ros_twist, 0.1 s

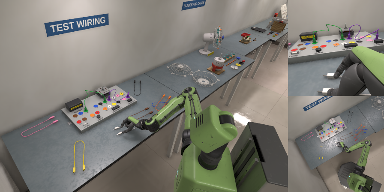R 465 -365 39, 60 25 -76, 53 -84 14, 15, tips 15 26 124, 15 68 125, 6 44 74, -10 40 66. Base. Camera 240 449 957, 11 -79 -61, -98 -20 9

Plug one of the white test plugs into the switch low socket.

twist: {linear: {x: 0.024, y: 0.021, z: -0.054}, angular: {x: 0.19, y: 0.11, z: 0.25}}
gripper: {position: 0.015}
thumb: {thumb_x: 0.000, thumb_y: 0.000, thumb_z: 0.000}
index: {index_x: 0.000, index_y: 0.000, index_z: 0.000}
middle: {middle_x: 0.000, middle_y: 0.000, middle_z: 0.000}
ring: {ring_x: 0.000, ring_y: 0.000, ring_z: 0.000}
cmd_vel: {linear: {x: 0.000, y: 0.000}, angular: {z: 0.00}}
